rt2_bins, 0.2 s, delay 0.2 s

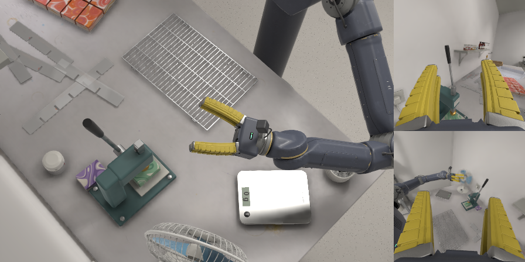R 407 -120 647, 31 91 -28, 95 -31 3, 110. L 615 368 407, 72 -66 21, -69 -71 15, 88. Camera 899 764 1488, -23 -32 -92, -85 52 3

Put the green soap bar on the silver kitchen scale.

0 128 128 128 128 128 128 0 137 120 109 121 134 141 51
